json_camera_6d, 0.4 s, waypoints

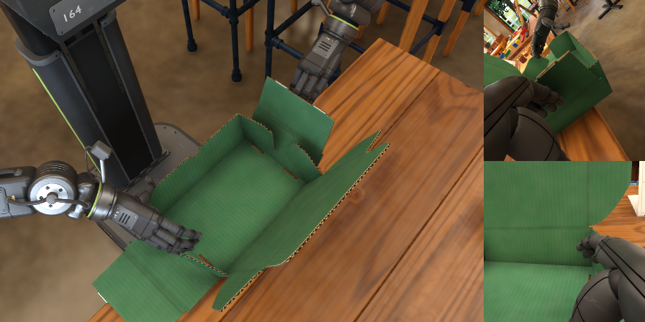R -115 80 734, 57 -8 82, 65 66 -38, 81, tips 13 -31 89, 18 110 90, 4 110 91, -11 111 87, -26 105 70. L 127 -145 831, -7 60 80, 64 -59 50, 81, tips 13 11 103, 18 -89 104, 3 -90 105, -11 -90 102, -24 -87 86. Base. Camera 1532, -2 -51 -86
{"right": {"position": [-0.115, 0.080, 0.734], "rotation": [0.508, -0.750, -0.423, 0.649, 0.656, -0.385], "gripper": 0.081, "thumb": [0.013, -0.031, 0.089], "index": [0.018, 0.110, 0.090], "middle": [0.004, 0.110, 0.091], "ring": [-0.011, 0.111, 0.087], "little": [-0.026, 0.105, 0.070]}, "left": {"position": [0.127, -0.145, 0.831], "rotation": [-0.768, -0.542, 0.340, 0.636, -0.588, 0.499], "gripper": 0.081, "thumb": [0.013, 0.011, 0.103], "index": [0.018, -0.089, 0.104], "middle": [0.003, -0.090, 0.105], "ring": [-0.011, -0.090, 0.102], "little": [-0.024, -0.087, 0.086]}, "base": [0.000, 0.000, 0.000]}

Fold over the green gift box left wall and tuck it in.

{"right": {"position": [-0.115, 0.085, 0.744], "rotation": [0.447, -0.813, -0.374, 0.641, 0.583, -0.500], "gripper": 0.081, "thumb": [0.013, -0.028, 0.092], "index": [0.018, 0.108, 0.092], "middle": [0.004, 0.108, 0.093], "ring": [-0.011, 0.109, 0.089], "little": [-0.025, 0.103, 0.073]}, "left": {"position": [0.127, -0.145, 0.831], "rotation": [-0.768, -0.542, 0.340, 0.636, -0.589, 0.498], "gripper": 0.081, "thumb": [0.013, 0.011, 0.103], "index": [0.017, -0.089, 0.105], "middle": [0.003, -0.089, 0.105], "ring": [-0.011, -0.089, 0.102], "little": [-0.023, -0.088, 0.086]}, "base": [0.000, 0.000, 0.000]}
